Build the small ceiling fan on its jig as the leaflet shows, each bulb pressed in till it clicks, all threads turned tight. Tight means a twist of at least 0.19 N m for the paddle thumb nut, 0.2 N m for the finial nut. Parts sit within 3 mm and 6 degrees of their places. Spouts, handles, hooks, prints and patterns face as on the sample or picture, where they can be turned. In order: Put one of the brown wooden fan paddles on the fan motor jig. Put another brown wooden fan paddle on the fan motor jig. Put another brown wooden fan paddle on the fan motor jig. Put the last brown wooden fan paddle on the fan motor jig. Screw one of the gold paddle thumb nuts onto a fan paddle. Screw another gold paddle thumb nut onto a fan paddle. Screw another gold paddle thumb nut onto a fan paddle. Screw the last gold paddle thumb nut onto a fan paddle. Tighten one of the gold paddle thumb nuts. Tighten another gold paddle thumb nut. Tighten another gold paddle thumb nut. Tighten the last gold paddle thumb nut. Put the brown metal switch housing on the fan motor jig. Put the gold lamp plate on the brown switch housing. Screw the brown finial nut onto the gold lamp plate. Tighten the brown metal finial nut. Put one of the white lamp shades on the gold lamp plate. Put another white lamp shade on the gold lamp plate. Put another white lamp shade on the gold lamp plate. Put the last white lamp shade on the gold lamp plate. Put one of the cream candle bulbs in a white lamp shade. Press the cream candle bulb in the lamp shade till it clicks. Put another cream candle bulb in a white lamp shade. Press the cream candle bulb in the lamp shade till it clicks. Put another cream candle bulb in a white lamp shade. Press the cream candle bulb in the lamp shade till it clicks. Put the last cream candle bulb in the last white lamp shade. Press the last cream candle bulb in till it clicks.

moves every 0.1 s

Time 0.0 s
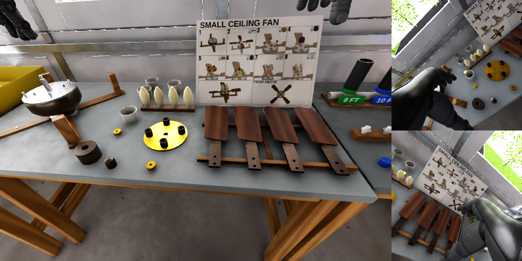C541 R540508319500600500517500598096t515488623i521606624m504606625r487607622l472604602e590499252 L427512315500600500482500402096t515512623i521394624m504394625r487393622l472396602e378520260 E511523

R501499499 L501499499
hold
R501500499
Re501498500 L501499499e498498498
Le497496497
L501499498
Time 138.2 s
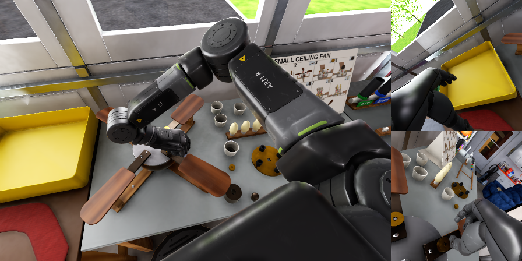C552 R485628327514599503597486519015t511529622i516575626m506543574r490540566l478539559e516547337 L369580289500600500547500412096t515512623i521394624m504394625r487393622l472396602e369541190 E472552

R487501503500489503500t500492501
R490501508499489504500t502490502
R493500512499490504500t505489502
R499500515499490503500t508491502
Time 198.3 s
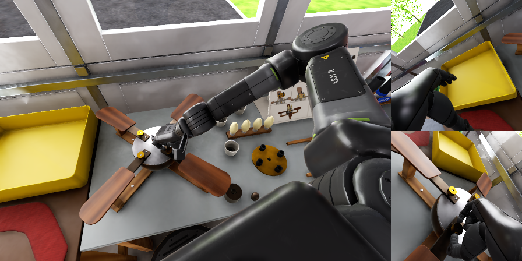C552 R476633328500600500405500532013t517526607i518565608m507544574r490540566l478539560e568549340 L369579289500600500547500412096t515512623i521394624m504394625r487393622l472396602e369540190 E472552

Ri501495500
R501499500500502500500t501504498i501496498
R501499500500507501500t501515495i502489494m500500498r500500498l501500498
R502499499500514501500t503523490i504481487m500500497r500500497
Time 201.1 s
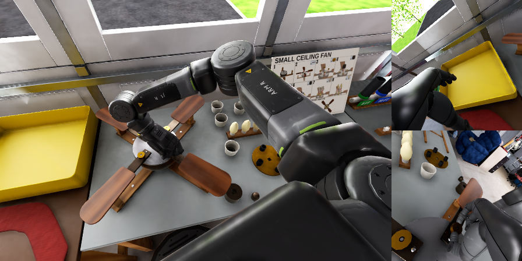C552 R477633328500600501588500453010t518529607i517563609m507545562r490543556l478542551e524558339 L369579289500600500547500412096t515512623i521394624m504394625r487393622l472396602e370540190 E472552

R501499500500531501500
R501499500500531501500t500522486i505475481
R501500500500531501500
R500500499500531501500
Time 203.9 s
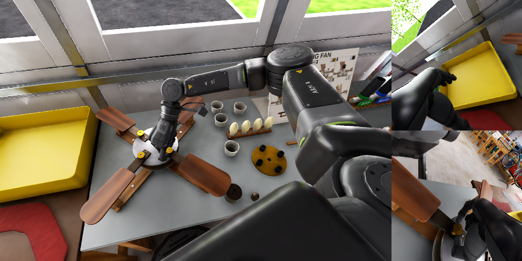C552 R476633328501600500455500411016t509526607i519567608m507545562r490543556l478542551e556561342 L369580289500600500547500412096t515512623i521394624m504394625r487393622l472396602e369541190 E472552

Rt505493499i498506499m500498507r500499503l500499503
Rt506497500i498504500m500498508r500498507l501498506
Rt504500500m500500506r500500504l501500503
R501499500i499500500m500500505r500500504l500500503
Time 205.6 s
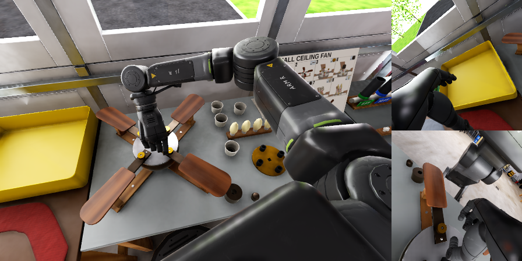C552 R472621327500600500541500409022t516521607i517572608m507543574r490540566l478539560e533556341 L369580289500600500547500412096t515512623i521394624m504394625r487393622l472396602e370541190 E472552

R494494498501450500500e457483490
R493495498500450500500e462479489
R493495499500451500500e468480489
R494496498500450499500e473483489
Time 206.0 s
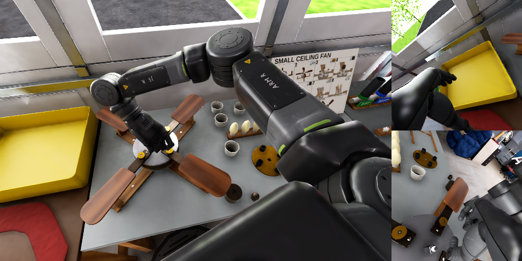C552 R469619327500600500590500455022t516521607i517572608m507543574r490540566l478539560e518550338 L369580289500600500547500412096t515512623i521394624m504394625r487393622l472396602e370541190 E472552

R494494498501451500500e476476489 Le500500500
R493495498500450500500e482477490
R493496498500450500500e488480492
R493497498500450500500
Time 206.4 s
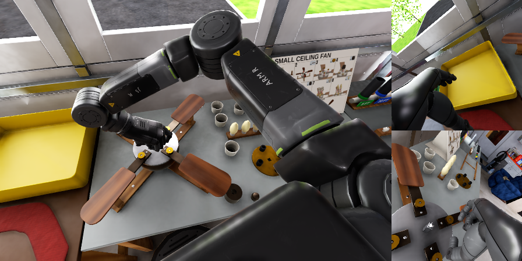C552 R466618326500600500598500521022t516521607i517572608m507543574r490540566l478539560e511542334 L370580289500600500547500412096t515512623i521394624m504394625r487393622l472396602e370541190 E472552

R493497498500451500500
R493496498500451500500
R493497498500450500500
R493498498500451500500e511490503
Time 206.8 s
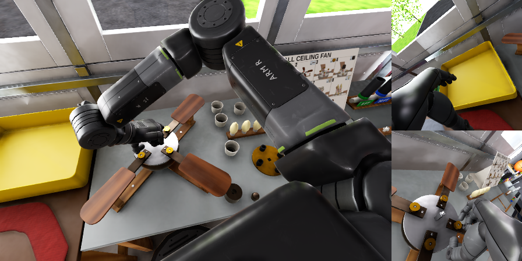C552 R463617326499600500563500578022t516521607i517572608m507543574r490540566l478539560e512536333 L370580289500600500547500412096t515512623i521394624m504394625r487393622l472396602e370541190 E472552

R493498498500451500500e514491504
R493498498500451500500e520489506
R492498498500451500500
R492499498500450500500
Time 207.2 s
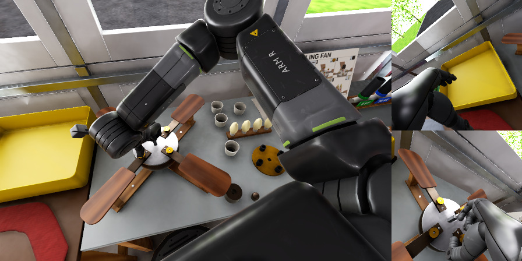C552 R460617325500600500501500600022t516521607i517572608m507543574r490540566l478539560e519531336 L369580289500600500547500412096t515512623i521394624m504394625r487393622l472396602e370541190 E472552

R493500498501450500500
R494501498500451500500
R494502498500451500500
R494503499500451501500e532496505
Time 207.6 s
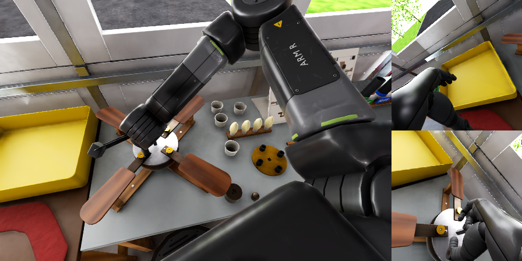C552 R456617324501600500438500579022t516521607i517572608m507543574r490540566l478539560e531529339 L369580289500600500547500412096t515512623i521394624m504394625r487393622l472396602e370541190 E472552

R494505499500452501500e527500504
R495506500499456500500e525505505
R496507500499463500500e516508504
R497509500500472501500e508510503
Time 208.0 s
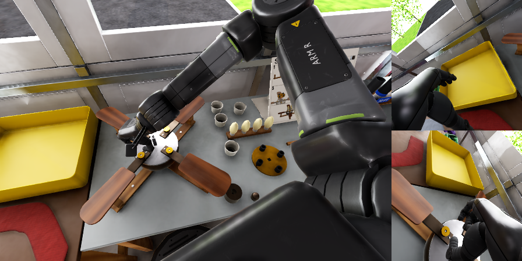C552 R454620323501600500405501530022t516521607i517572608m507543574r490540566l478539560e540530340 L369580289500600500547500412096t515512623i521394624m504394625r487393622l472396602e369541190 E472552

R497518500500483501500e500518504
R498530499e497530506
R499532500500498500500e497532506
R500526500e498526504
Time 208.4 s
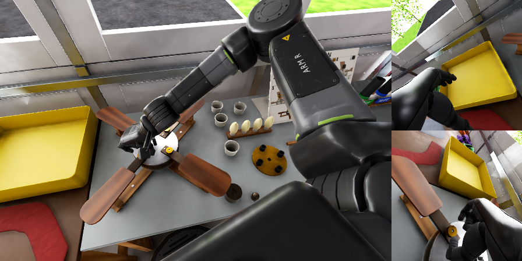C552 R453630323500600500401500515022t516521607i517572608m507543574r490540566l478539560e540539342 L369580289500600500547500412096t515512623i521394624m504394625r487393622l472396602e370541190 E472552

R501515500e499514502
Re500506501
hold
hold
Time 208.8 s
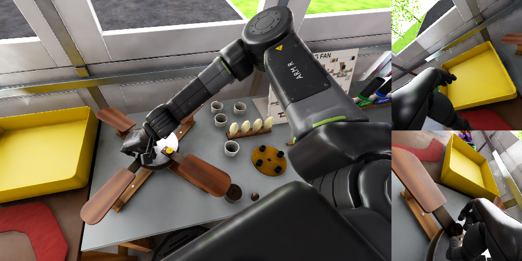C552 R452634323500600501401500514022t516521607i517572608m507543574r490540566l478539560e539543342 L369580289500600500547500412096t515512623i521394624m504394625r487393622l472396602e370541190 E472552

hold
R495498491500509500500t500498500i500503500
R489497481500518500500
R485499474500524500500i500502500
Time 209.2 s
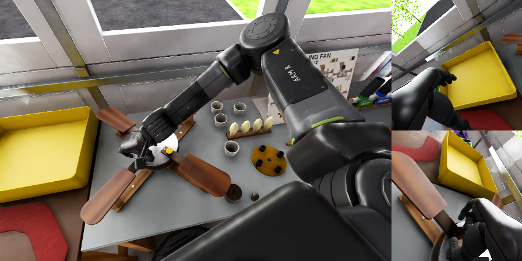C552 R450634320500600500403500525025t516519607i517575608m507543574r490540566l478539560e537547342 L369580289500600500547500412096t515512623i521394624m504394625r487393622l472396602e369541190 E472552

R486502477500524501500
R490509483500517501500
R496515491500508501500
R499512498500502500500
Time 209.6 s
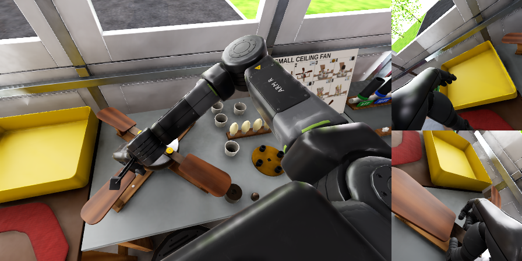C552 R446637314500600500412500547025t517519607i517575608m507543574r490540566l478539560e530557341 L369581289500600500547500412096t515512623i521394624m504394625r487393622l472396602e370541190 E472552

R499505502
R497500503
R497499502
R498499501
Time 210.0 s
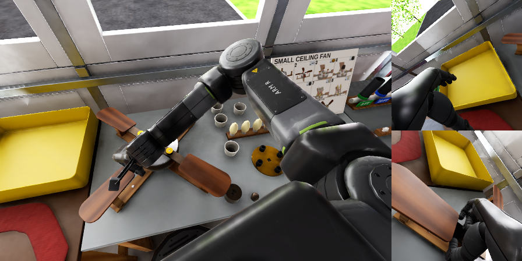C552 R445639314500600500412500547026t517519607i517575608m507543574r490540566l478539560e528558341 L369580289500600500547500412096t515512623i521394624m504394625r487393622l472396602e369541190 E472552

hold
hold
hold
Rt499501499
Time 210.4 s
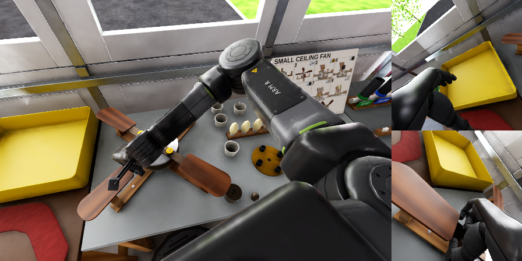C552 R444639314500600500412500547026t517518607i517575608m507543574r490540566l478539560e528558341 L369580289500600500547500412096t515512623i521394624m504394625r487393622l472396602e370541190 E472552

hold
R503499499
R505498498
R506491500500498500500
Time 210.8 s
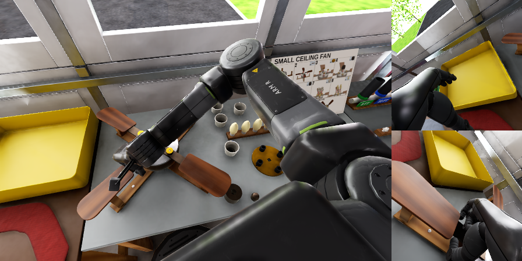C552 R445639314500600500412500547025t516519606i517575608m507543574r490540566l478539560e529558341 L369580289500600500547500412096t515512623i521394624m504394625r487393622l472396602e370541190 E472552

R507483504500496500500
R511483512500487500500t501499501
R516491519500479500500
R517498522500476500500
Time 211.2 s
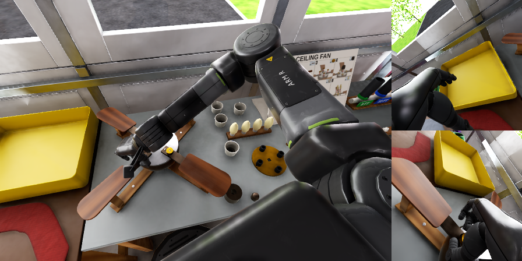C552 R450634319500600500404500529026t517519607i517575608m507543574r490540566l478539560e536551342 L369580290500600500547500412096t515512623i521394624m504394625r487393622l472396602e370541190 E472552

R515500520500480500500
R510500513500488500500
hold
R502499500500499500500
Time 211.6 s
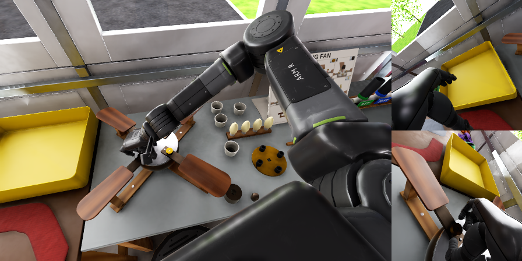C552 R452634323500600501401500515026t517518607i517575608m507543574r490540566l478539560e540545343 L369580289500600500547500412096t515512623i521394624m504394625r487393622l472396602e369541190 E472552

R501499499
hold
R500496498500501500500e496496499
R498487494500503500500e496492499
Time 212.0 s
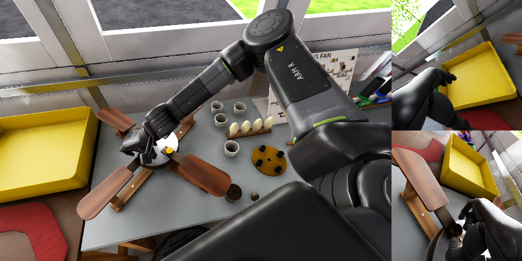C552 R452633323500600500401500515026t517518607i517575608m507543574r490540566l478539560e540544342 L369580289500600500547500412096t515512623i521394624m504394625r487393622l472396602e369540190 E472552

R494486487500507500500e492497499
R488498480500512501500
R488515478499514500500
R492521485500510500500
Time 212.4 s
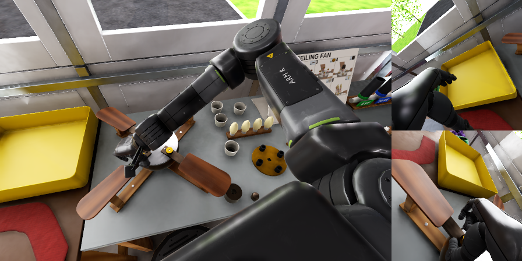C552 R448634316500600500405500530026t517518607i517575608m507543574r490540566l478539560e535548342 L369580289500600500547500412096t515512623i521394624m504394625r487393622l472396602e370541190 E472552

R498518494
R503511497
R505503497500500501500
R506500496
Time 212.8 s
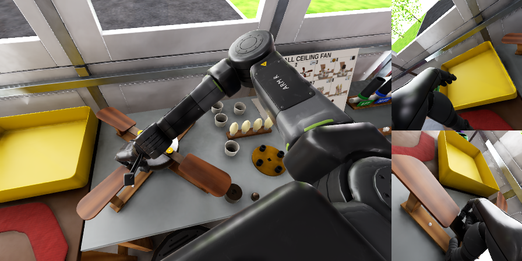C552 R448638315500600500405500532026t517518607i517575608m507543574r490540566l478539560e534554342 L369580289500600500547500412096t515512623i521394624m504394625r487393622l472396602e370541190 E472552

R506500497
hold
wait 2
Rr500500501
Ri500499499
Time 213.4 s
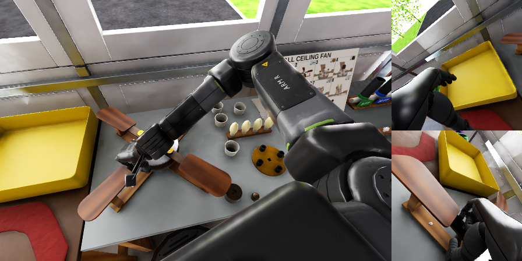C552 R449638314500600500405500532026t517518607i516576608m507543574r490540566l478539560e534554342 L369580289500600500547500412096t515512623i521394624m504394625r487393622l472396602e370541190 E472552

hold
R503501499i500498499
hold
hold
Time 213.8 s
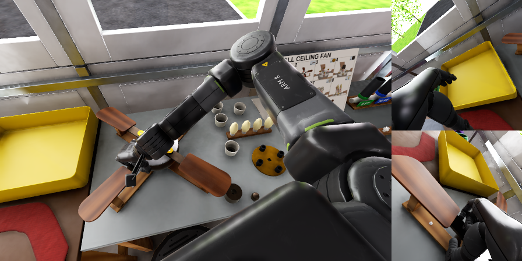C552 R449638314500600501405500532026t517518607i516575607m507543574r490540566l478539560e535554342 L369580289500600500547500412096t515512623i521394624m504394625r487393622l472396602e370541190 E472552

R503501499
Ri500499500
hold
R503501499
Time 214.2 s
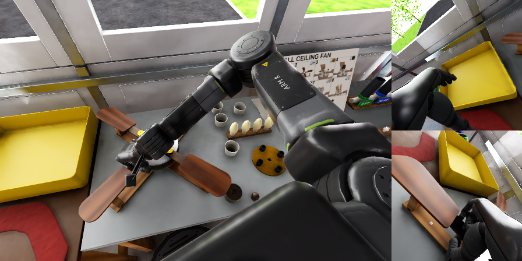C552 R449638314500600501405500531026t517518607i516575607m507543574r490540566l478539560e535554342 L369580289500600500547500412096t515512623i521394624m504394625r487393622l472396602e370541190 E472552

Rr501499500
R501501500
R499499502i500500501
R501489504499498500500
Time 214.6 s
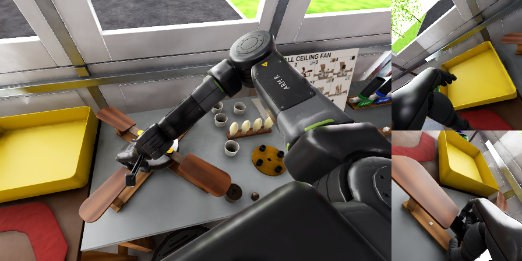C552 R449637315500600500405500531026t517518607i516574608m507543574r491540566l478539560e534554342 L369580289500600500547500412096t515512623i521394624m504394625r487393622l472396602e370541190 E472552

R503478508500495500500i500501500
R509475517500490500500r499501500
R513483525500486500500
R511498522500488500500
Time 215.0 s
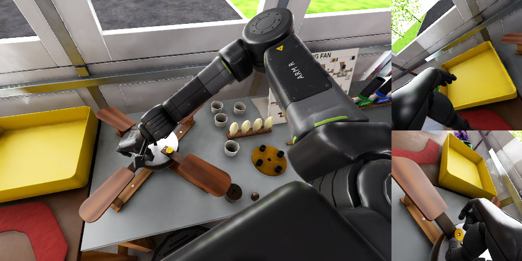C552 R452630322500600500402500518026t517518607i516575607m507543574r490540566l478539560e539544343 L369580289500600500547500412096t515512623i521394624m504394625r487393622l472396602e370541190 E472552

R506510512
R503512503
hold
hold
